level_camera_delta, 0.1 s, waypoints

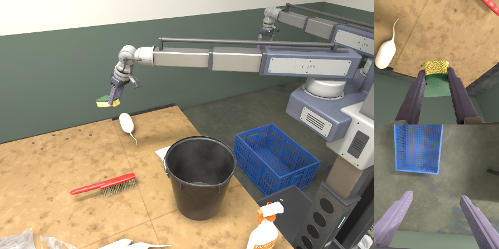R 523 588 1676, 0 100 0, -91 0 -42, 80. L -321 567 958, -40 91 11, -45 -10 -89, 34. Camera 1705, 0 59 81, 100 0 0

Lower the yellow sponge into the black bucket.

R500500500500500500500 L521504470495499496498
